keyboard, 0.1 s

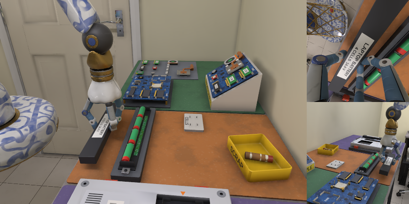R -138 369 588, 0 100 0, 100 0 -10, 29, tips 0 -38 146, 8 12 140, -9 12 140. Camera 411, -1 45 89, 100 2 0

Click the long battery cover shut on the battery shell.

> d14 r9 s2 x15 thumb 0 1 -1
